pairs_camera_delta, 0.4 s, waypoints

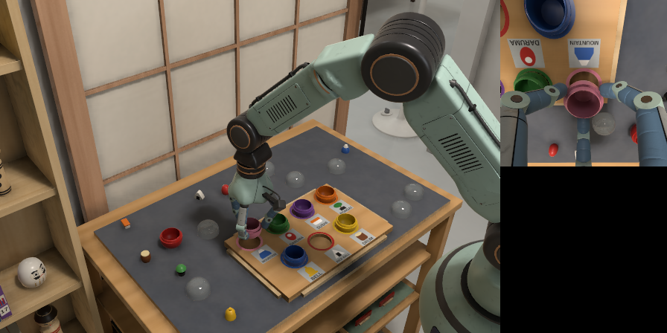R 0 130 1161, -1 81 59, -98 9 -15, 46, tips 0 -31 146, 27 15 146, -27 16 146. Base. Camera 861, 0 -81 -58

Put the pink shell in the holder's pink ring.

position x=-1 y=+22 z=+16 rotation rx=+0.0 ry=+0.0 rz=+0.0 grip=-14 thumb thumb_x=+0 thumb_y=+7 thumb_z=-2 index index_x=-9 index_y=-6 index_z=-3 middle middle_x=+10 middle_y=-5 middle_z=-3
